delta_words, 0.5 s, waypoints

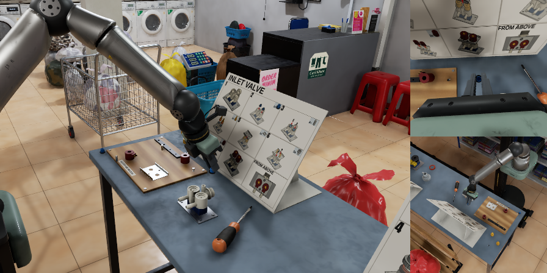R 37 514 899, 35 90 26, 59 0 -81, 12. Base. Camera 582, 1 43 90, 100 -3 0

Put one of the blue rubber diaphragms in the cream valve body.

R left 25 up 38 near 102 ccw 7 close 5 B500500500
